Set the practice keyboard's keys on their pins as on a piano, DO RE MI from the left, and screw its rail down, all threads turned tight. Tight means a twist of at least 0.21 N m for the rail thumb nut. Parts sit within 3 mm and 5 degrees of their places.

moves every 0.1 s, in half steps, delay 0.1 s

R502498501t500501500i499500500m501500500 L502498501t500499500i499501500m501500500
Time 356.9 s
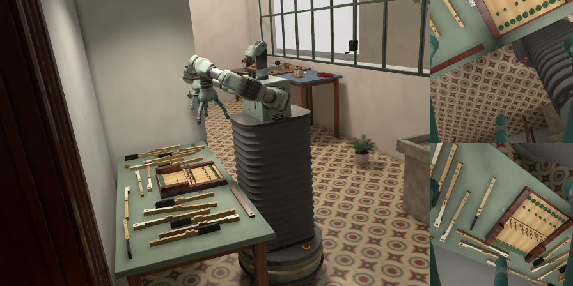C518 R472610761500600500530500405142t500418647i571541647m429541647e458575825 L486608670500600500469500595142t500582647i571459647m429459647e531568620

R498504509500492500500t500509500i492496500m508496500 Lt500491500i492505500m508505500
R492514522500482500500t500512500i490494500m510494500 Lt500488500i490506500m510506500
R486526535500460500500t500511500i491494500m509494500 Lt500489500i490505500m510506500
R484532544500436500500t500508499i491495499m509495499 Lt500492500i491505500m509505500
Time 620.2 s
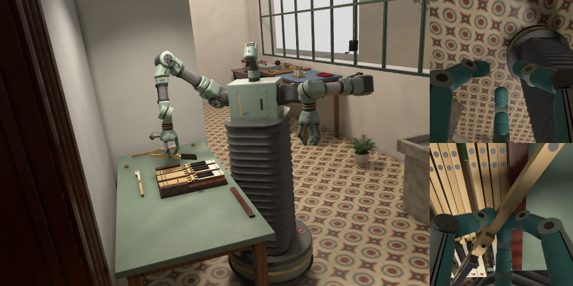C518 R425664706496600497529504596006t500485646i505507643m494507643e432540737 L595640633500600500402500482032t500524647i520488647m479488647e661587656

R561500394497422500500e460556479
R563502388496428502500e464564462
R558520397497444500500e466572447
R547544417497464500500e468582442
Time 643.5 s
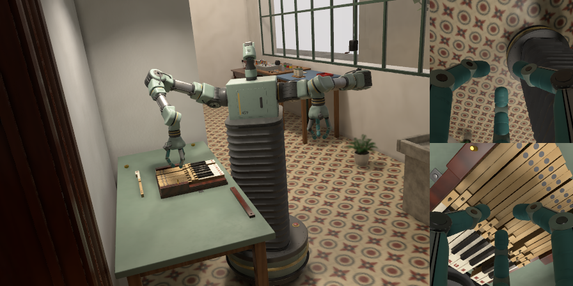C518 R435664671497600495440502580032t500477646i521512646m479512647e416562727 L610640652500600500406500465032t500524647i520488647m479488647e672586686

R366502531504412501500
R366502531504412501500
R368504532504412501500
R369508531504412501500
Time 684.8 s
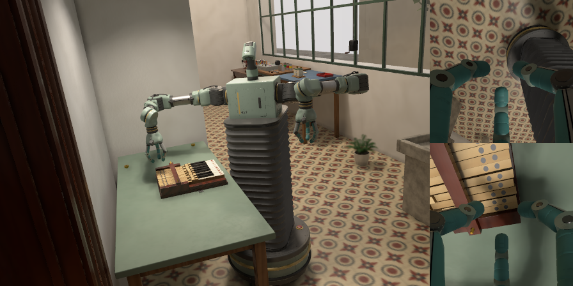C518 R405664702503600497417504555045t500469647i526515647m474516647e404602775 L594640643500600500402500482032t500524647i520488647m479488647e660586666

R398498605502620501500
R399498603502620501500
R398498605503622500500
R398498602503622500500
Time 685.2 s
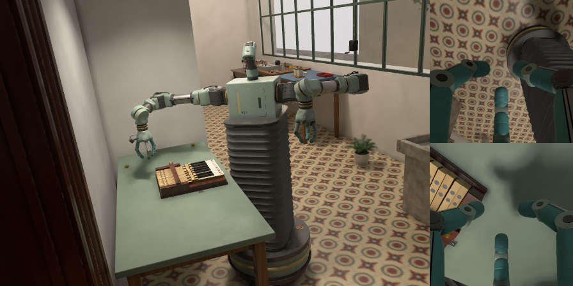C518 R388663719501600497470503595046t500469647i527515647m474515647e406602789 L594640643500600500402500482032t500524647i520488647m479488647e660586666

R398496602503622500500
R399498603503620500500
R399496603503620500500
R399498603503620500500
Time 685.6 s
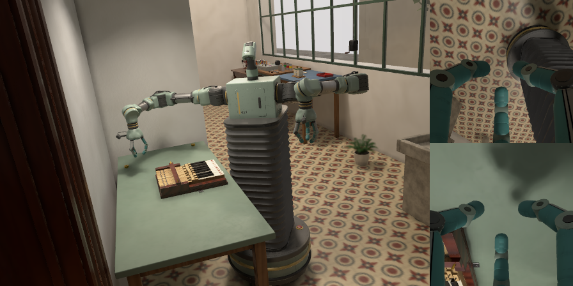C518 R371664735500600498538502593046t500469647i527515647m474515647e408602796 L594640643500600500402500482032t500524647i520488647m479488647e660586666

R399500603503620500500
R401512602501618498500
R407524594500614500500
R429550571502592501500
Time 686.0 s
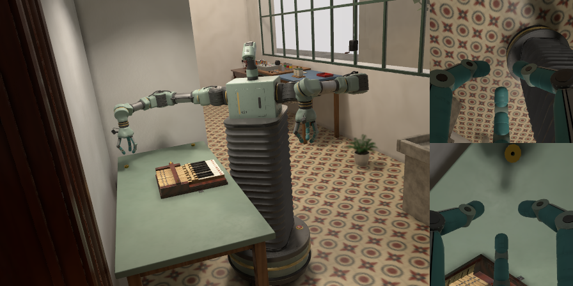C518 R352665754501600499591500541046t500469647i527515647m474515647e408602795 L594640643500600500402500482032t500524647i520488647m479488647e660586666

R456570546502568501500
R481570523502538501500
R494554510502520501500
R500528506
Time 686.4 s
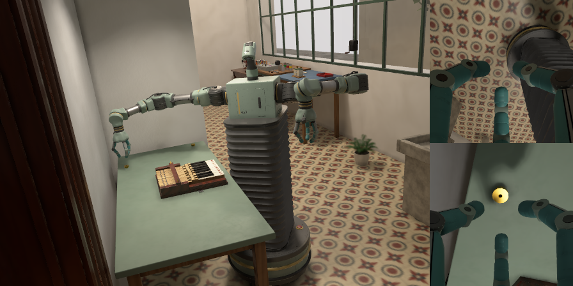C518 R344674761501600500600499506046t500469647i527515647m474515647e407604791 L593640643500600500402500482032t500524647i520488647m479488647e660586666

hold
R502500501499500502500
hold
hold
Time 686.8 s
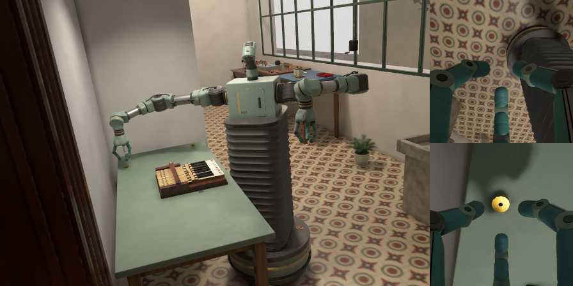C518 R344678762500600500600500502046t500469647i527515647m474515647e407605790 L594640643500600500402500482032t500524647i520488647m479488647e660586666

hold
R504524498500480500500
R505550497500464500500
R505568497500464500500
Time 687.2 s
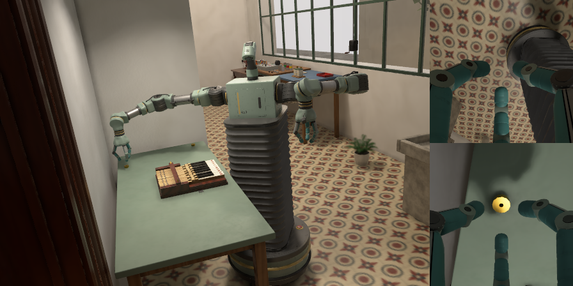C518 R344680761500600500600500507046t500469647i527515647m474515647e407605790 L594640643500600500402500482032t500524647i520488647m479488647e660586666

R503564500t500504500i496498500m504498500
R503544503t500512500i489494500m510494500
Rt500512500m510494500
Rt500503499i496498499m504498499
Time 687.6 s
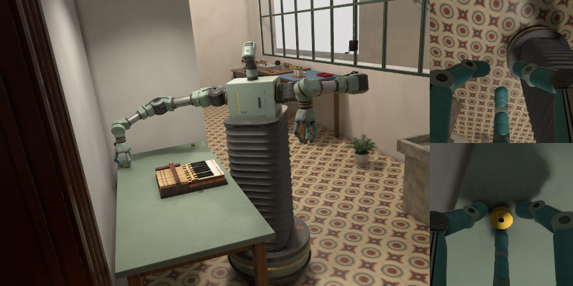C518 R344690761500600500598500520033t500476647i521512647m479512647e406609786 L593640643500600500402500482032t500524647i520488647m479488647e660586666

Rt500512495i484491492m516491492
R503496500500498500500t500520490i475486485m525486485
R503494500t500525487i470483480m530483480
R503480500t500526485i469482477m531482477
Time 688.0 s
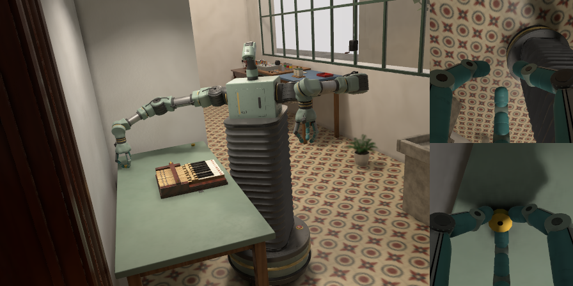C518 R344691761500600500598500520020t500481645i515509645m485510645e406609786 L594640643500600500402500482032t500524647i520488647m479488647e660586666

R503462500t500525486i471483478m529482478
R502448501t500524486i472483479m527482480
R503444503t500524487i472484480m526482481
R503458503i473484481m525482482
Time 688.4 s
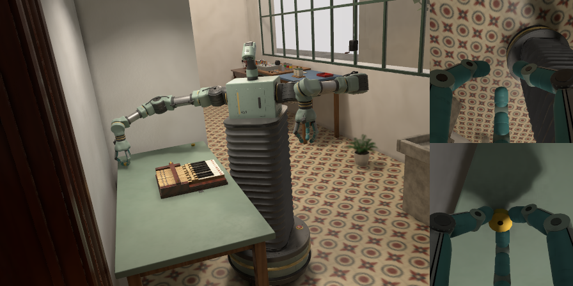C518 R344685761500600500598500520020t500481645i515509645m486510645e406608788 L594640643500600500402500482032t500524647i520488647m479488647e660586666

Rt500523488
Ri474484482
Rm525483482
Rt500522488m524483483
Ri475485483
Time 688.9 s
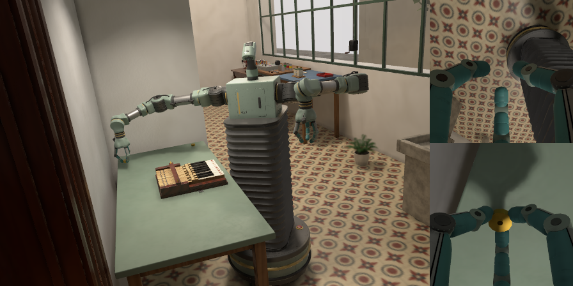C518 R344682761500600500598500520020t500481646i515509645m485510645e407606789 L594640643500600500402500482032t500524647i520488647m479488647e660586666

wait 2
R504494501
hold
R504494498
hold
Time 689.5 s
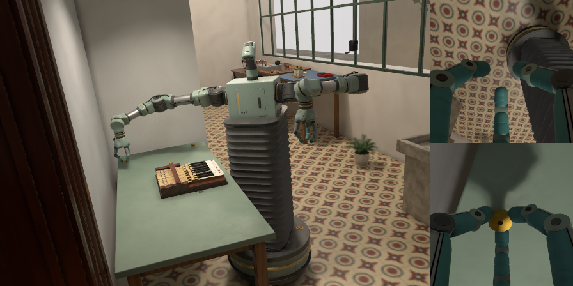C518 R344682761500600500598500520020t500481646i515509645m485509645e407606790 L594640643500600500402500482032t500524647i520488647m479488647e660586666

R503496500i476485483m523483483
hold
hold
R503474503
R504448501
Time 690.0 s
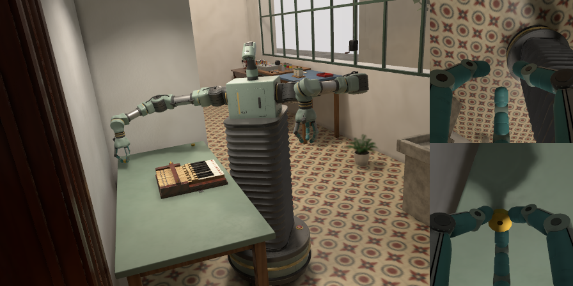C518 R344682761500600500598500520020t500481646i515509645m485509645e407606789 L594640643500600500402500482032t500524647i520488647m479488647e660586666

R511412491499496502500
R522394477500492500500
R546408449500484500500
R569436422500476500500
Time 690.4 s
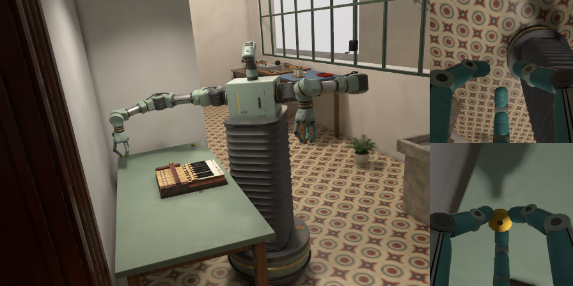C518 R345671760500600500598500522020t500481646i515509645m485509645e407603793 L594640643500600500402500482032t500524647i520488647m479488647e660586666

R587468401500470500500
R593484393500468500500
R596494390500466500500
R594496389500466500500
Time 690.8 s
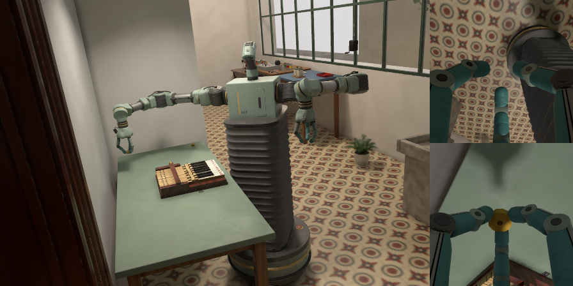C518 R357663746500600500593500536020t500481646i515509645m485509645e408602795 L594640643500600500402500482032t500524647i520488647m479488647e660586666

R597498388500466500500t500523488i476484484m523482484
R597496388498466499500
R597496388498466499500
R596496390498466499500e486506427
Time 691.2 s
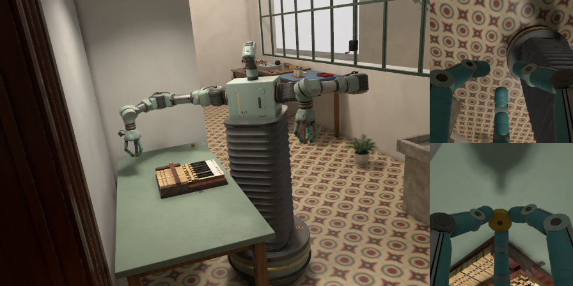C518 R372663727499600500585500553020t500481646i515509645m485509645e406603789 L594640643500600500402500482032t500524647i520488647m479488647e660586666

R594496389500466500500e488504422
R593496390500466500500t500522488i478485485m522483484
R594496389500466500500
R596496390500466500500t500521489m522484485
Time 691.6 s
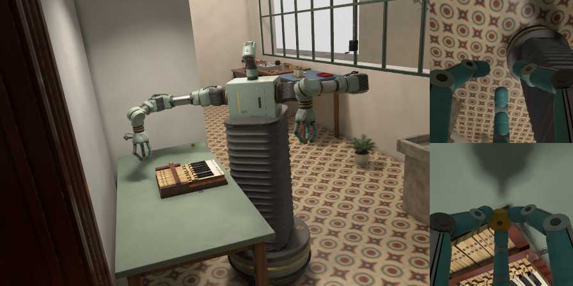C518 R388663709500600500573500568020t500481646i515509645m485509645e405604778 L594640643500600500402500482032t500524647i520488647m479488647e660586666

R596496390498466499500i479485486
R596496390498466499500
R595498391498466499500
R593496390500466500500
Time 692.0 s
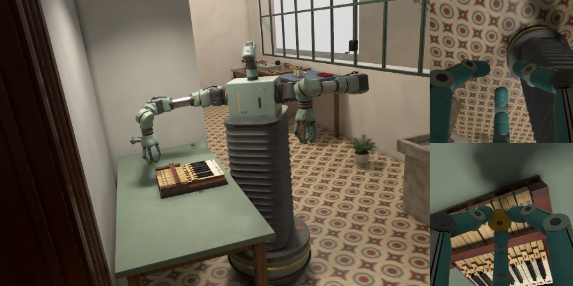C518 R405663688500600500556500583020t500481646i515508645m485509645e405605757 L594640643500600500402500482032t500524647i520488647m479488647e660586666

R593496390500466500500
R594496389500468500500
R596498390499468502500
R595498391499470502500
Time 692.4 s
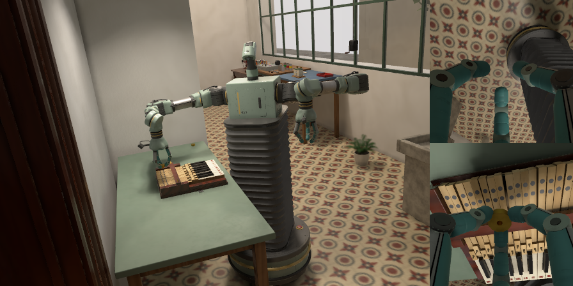C518 R420663670500600500540500592020t500481646i515508645m485509645e410606738 L594640643500600500402500482032t500524647i520488647m479488647e660586666

R587500401497476500500
R575502412498482499500
R557508436
R538510459
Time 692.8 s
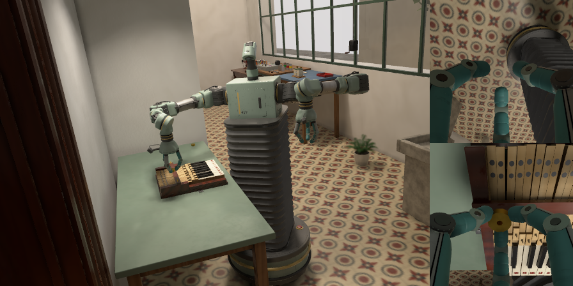C518 R433664655500600500528500596020t500481646i515508645m485509645e416606725 L594640643500600500402500482032t500524647i520488647m479488647e660586666

R520508480
R508504494
hold
hold
